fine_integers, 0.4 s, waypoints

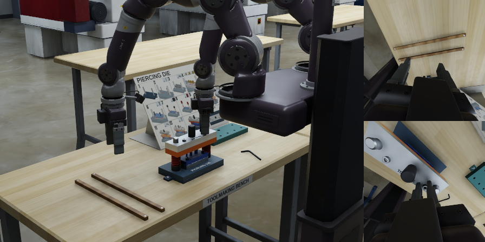R 364 -17 140, -1 0 -100, 77 -63 -1, 16. L 389 358 185, 1 0 -100, 93 -37 1, 70. Base. Camera -702 1198 736, 66 -68 -33, -72 -69 0
36429,-1667,14018,-28377,-13420,144,1584,38867,35784,18491,26012,17544,127,6997,0,0,0

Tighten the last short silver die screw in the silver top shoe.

36318,-1373,13980,-19857,-24321,109,1696,38912,35878,18423,25959,17687,80,6997,-15,37,4
